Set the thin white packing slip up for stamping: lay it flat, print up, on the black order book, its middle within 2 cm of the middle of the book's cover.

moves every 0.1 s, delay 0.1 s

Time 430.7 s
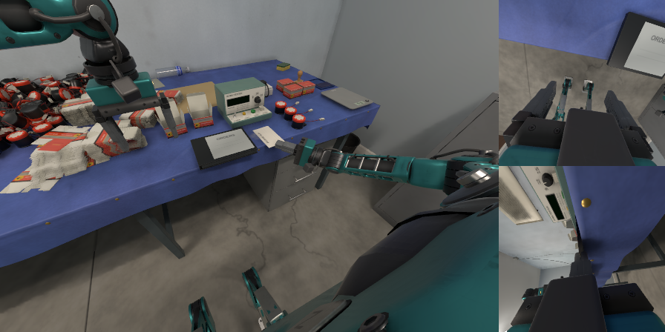C546 R525597375412500548500600500000e604556296 L443556326500600500589500546094e403501263

R500479499
R500486499
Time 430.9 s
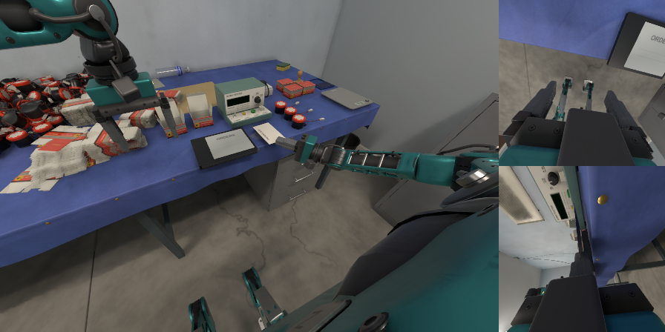C546 R525592375412500548500600500000e605553296 L443556326500600500589500546094e403501263

hold
hold
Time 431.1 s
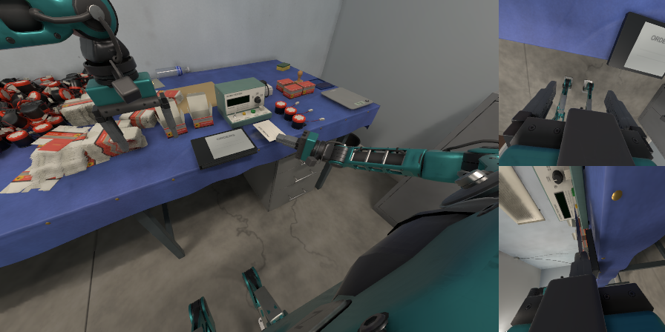C546 R525590375412500548500600500000e607550296 L443556326500600500589500546094e403501263

hold
R489495496
R477490490
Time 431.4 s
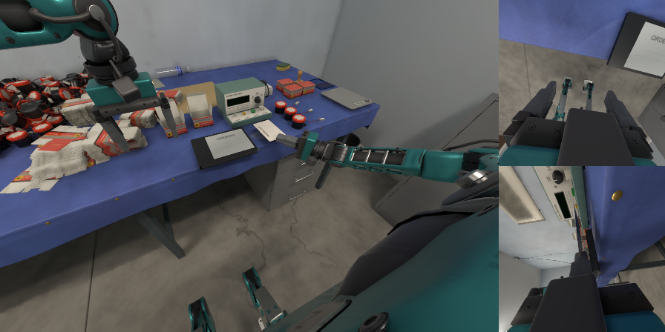C546 R525590374412500548500600500000e607550296 L443556326500600500589500546094e403501263

R465489484
R456490480499500499500
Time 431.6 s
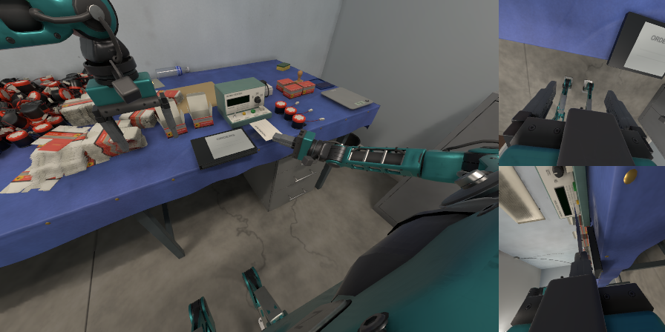C546 R520588372412500548500600500000e607550296 L443556326500600500589500546094e403501263

R451494480496500498500
R449499482494500497500
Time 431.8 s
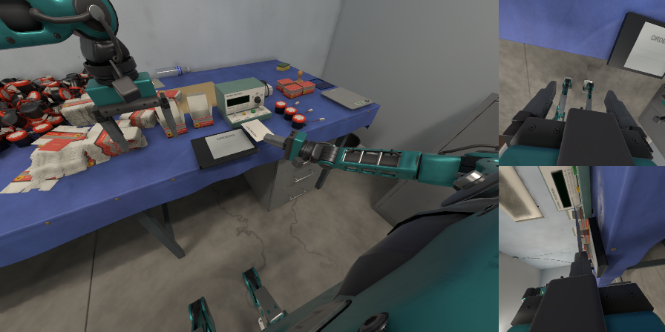C546 R510586368412501548501600500000e606553295 L443556326500600500589500546094e403501263

R448502483494500497500
R451503483494500497500
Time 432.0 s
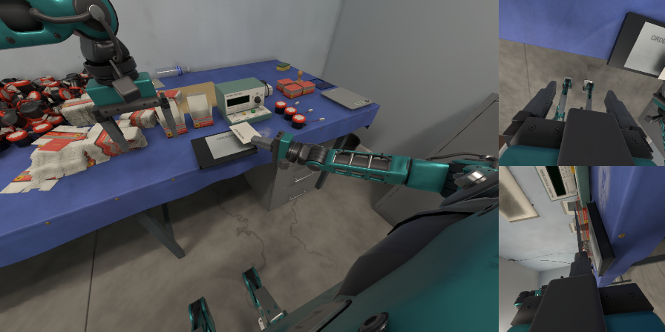C546 R499585364413505548503600495000e602559295 L443556326500600500589500546094e403501263

R462504486495500497500
R475506490
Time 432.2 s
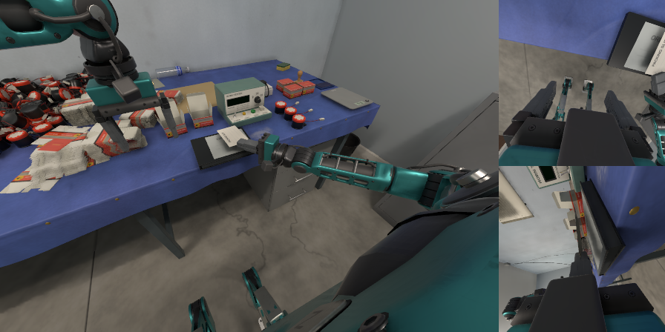C546 R487586361413509548505599490000e596567295 L443556326500600500589500546094e403501263

R488508495
R497509498
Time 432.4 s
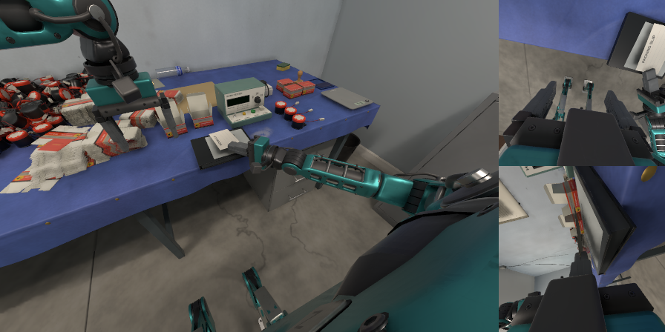C546 R481587358413511548506599488000e592572294 L443556326500600500589500546094e403501263

R500506499
hold
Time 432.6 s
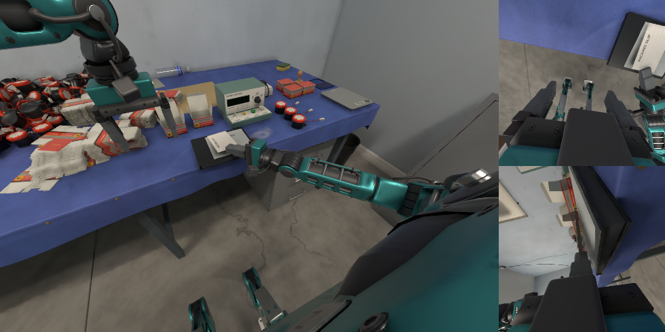C546 R481589358413511548506599488000e591574294 L443556326500600500589500546094e403501263

hold
hold
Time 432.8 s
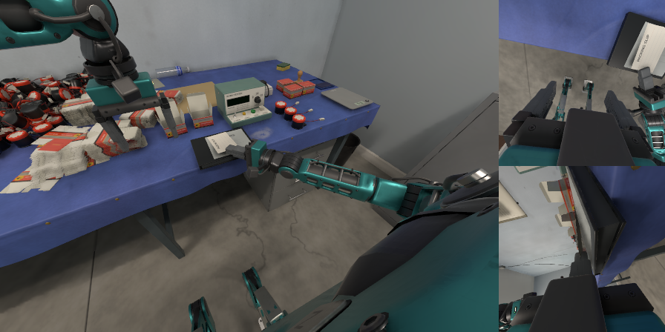C546 R480589358413511548506599488000e591574294 L443556326500600500589500546094e403501263

R500496501497500499515
R500493502495500498520
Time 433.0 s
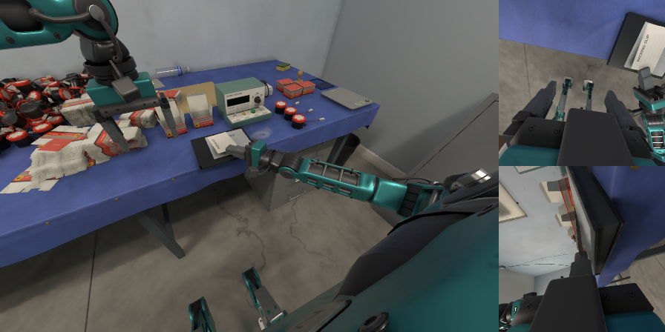C546 R480589358413512548507599488000e591574294 L443556326500600500589500546094e403501263

R500495502494500496500
R500498500493500496500
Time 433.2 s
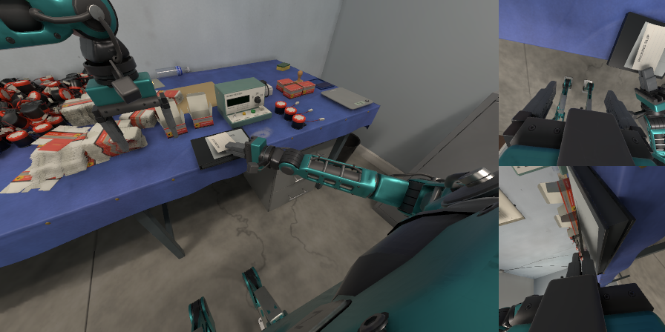C546 R481588358413516547509598483012e591572295 L443556326500600500589500546094e403501263

R500499499492500496500
R501501497492500496500e504488509
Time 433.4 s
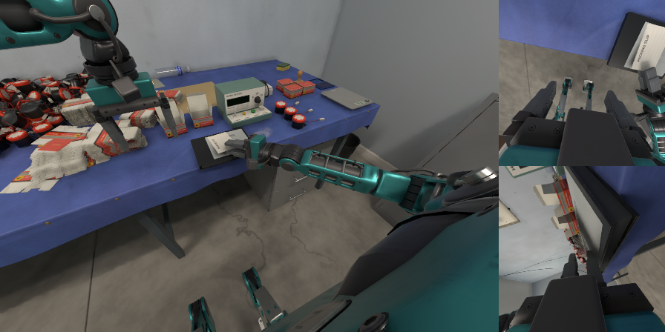C546 R480587358414521546512597478020e592571297 L443556326500600500589500546094e403501263

R504501493494500497500
R507500489496500498540
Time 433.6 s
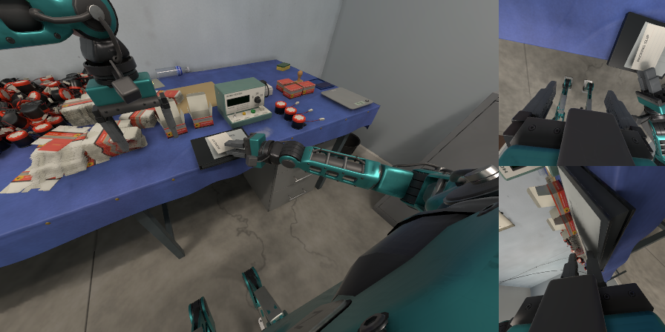C546 R481587357414526545514595472020e593568298 L443556326500600500589500546094e403501263

R509498484498499499540
R512494481500500499540
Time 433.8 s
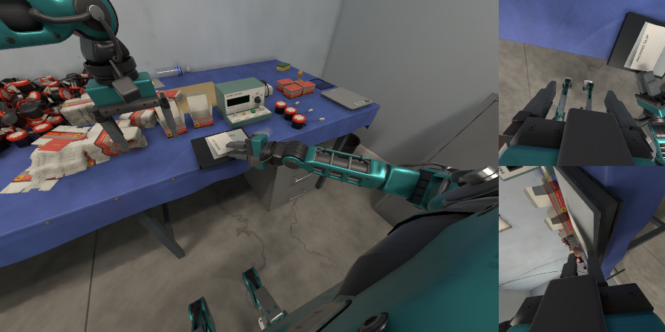C546 R483587354415528544516594470027e595567298 L443556326500600500589500546094e403501263

R517491479500500500540
R521487480500500500540
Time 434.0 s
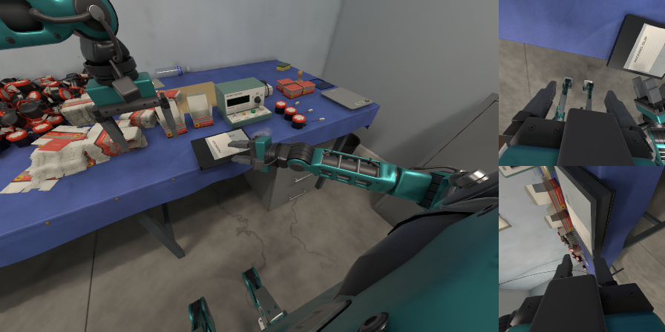C546 R486586350415529544516594470045e598566295 L443556326500600500589500546094e403501263

R521485482500500500540
R520486485500500500535
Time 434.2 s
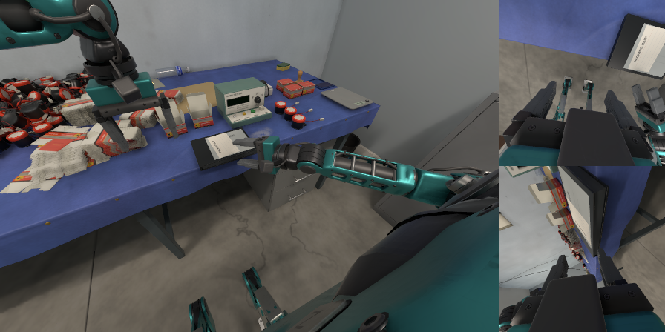C546 R491583345415529544516594470063e603563291 L443556326500600500589500546094e403501263

R516489489
R511493493
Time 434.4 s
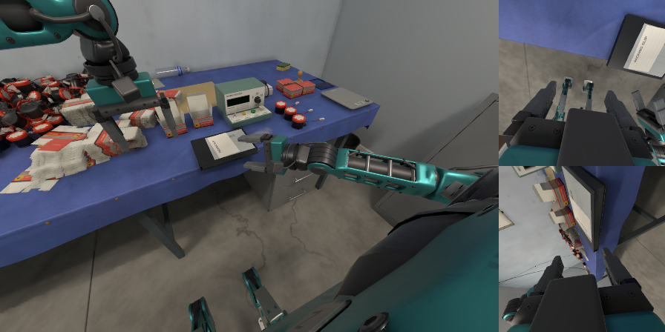C546 R495580342415529544516594470081e607559288 L443556326500600500589500546094e403501263

R506496497
hold
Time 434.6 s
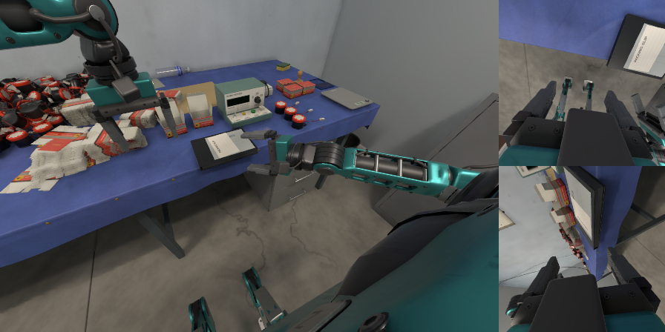C546 R497578341415529544516594470094e610556286 L443556326500600500589500546094e403501263

hold
hold
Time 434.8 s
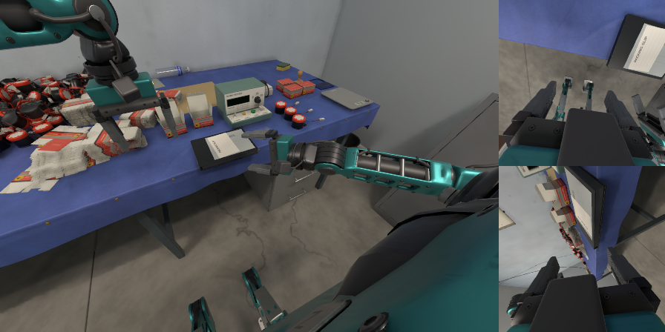C546 R497578341415529544516594470094e610555286 L443556326500600500589500546094e403501263

hold
hold
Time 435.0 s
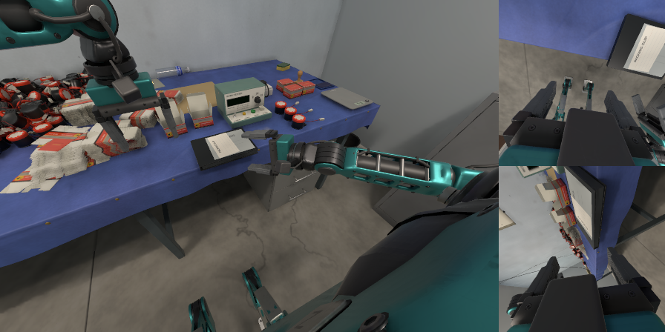C546 R497578341415529544516594470094e610555286 L443556326500600500589500546094e403501263

hold
hold
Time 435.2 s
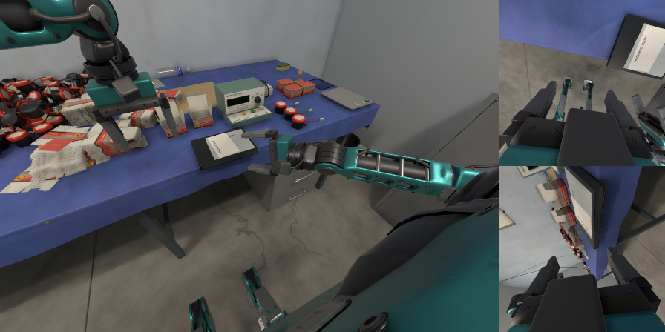C546 R497578341415529544516594470094e610555286 L443556326500600500589500546094e403501263

hold
hold
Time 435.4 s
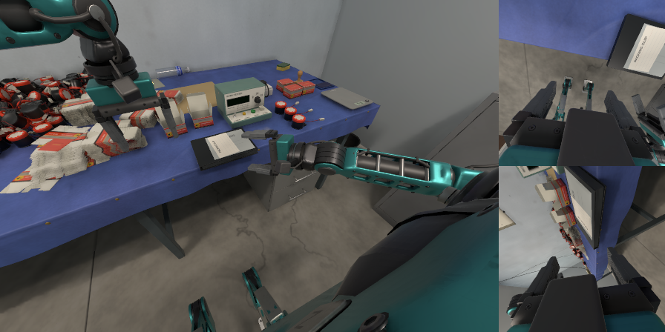C546 R497578341415529544516594470094e610555286 L443556326500600500589500546094e403501263

done
